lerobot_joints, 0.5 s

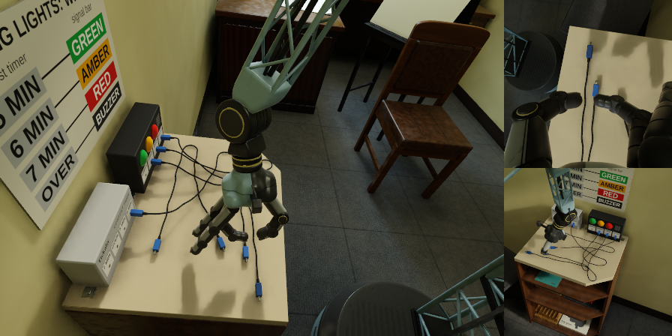R joints 14 60 10 102 14 37 -39, 633 21 57, -24 33 -91, 93 34 -12, 18, tips 0 -22 158, 30 125 157, 0 20 160, -30 125 157. Torso joints 656. Camera 625 364 628, 7 -70 -71, -97 -21 11
{"j1.pos": 14.2, "j2.pos": 60.1, "j3.pos": 10.1, "j4.pos": 101.5, "j5.pos": 14.1, "j6.pos": 36.6, "j7.pos": -38.8, "grip.pos": 12, "thumb_x.pos": 0.0, "thumb_y.pos": -21.7, "thumb_z.pos": 158.1, "index_x.pos": 30.3, "index_y.pos": 124.5, "index_z.pos": 157.1, "middle_x.pos": 0.0, "middle_y.pos": 19.7, "middle_z.pos": 160.2, "ring_x.pos": -30.3, "ring_y.pos": 124.6, "ring_z.pos": 157.2, "t1.pos": 655.5}

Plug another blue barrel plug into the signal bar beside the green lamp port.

{"j1.pos": 24.4, "j2.pos": 69.9, "j3.pos": 19.5, "j4.pos": 85.8, "j5.pos": 10.6, "j6.pos": 47.2, "j7.pos": -57.1, "grip.pos": 12, "thumb_x.pos": 0.0, "thumb_y.pos": -21.7, "thumb_z.pos": 158.2, "index_x.pos": 30.3, "index_y.pos": 124.8, "index_z.pos": 157.4, "middle_x.pos": 0.0, "middle_y.pos": 19.8, "middle_z.pos": 160.1, "ring_x.pos": -30.3, "ring_y.pos": 124.5, "ring_z.pos": 157.3, "t1.pos": 655.6}
